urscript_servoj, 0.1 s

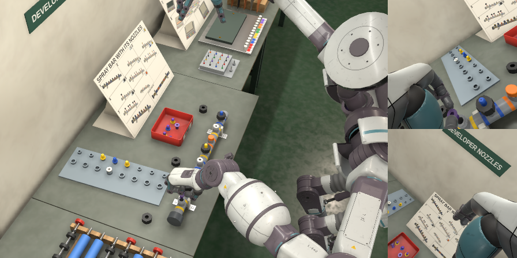R joints 147 47 -62 105 83 -108 54, 682 -194 501, 0 0 -100, 100 0 0, 119, tips 21 -14 152, 30 130 154, 6 130 155. L joints 147 73 -112 126 64 -54 48, 689 281 113, 7 -2 -100, -96 25 -7, 5, tips 24 -38 133, 27 -73 136, 9 -55 83. Torso joints 271. Base. Camera 605 1161 1398, 4 -68 -73, -99 -10 4
servoj([2.5605, 0.8167, -1.0862, 1.8356, 1.4410, -1.8782, 0.9506]) # right
rq_move(0) # right
set_thumb([0.021, -0.014, 0.152]) # right
set_index([0.030, 0.130, 0.154]) # right
set_middle([0.006, 0.130, 0.155]) # right
servoj([2.5624, 1.2713, -1.9519, 2.2001, 1.1120, -0.9377, 0.8436]) # left
rq_move(244) # left
set_thumb([0.024, -0.038, 0.133]) # left
set_index([0.027, -0.073, 0.136]) # left
set_middle([0.009, -0.055, 0.083]) # left
set_torso([0.271])
set_base([0.000, 0.000, 0.0000])

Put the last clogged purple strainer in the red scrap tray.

servoj([2.5616, 0.8169, -1.0856, 1.8338, 1.4414, -1.8786, 0.9490]) # right
servoj([2.5925, 1.2364, -1.9226, 2.2004, 1.1556, -0.9782, 0.8545]) # left
rq_move(255) # left
set_thumb([0.024, -0.041, 0.132]) # left
set_index([0.027, -0.070, 0.134]) # left
set_base([0.000, 0.000, -0.0002])
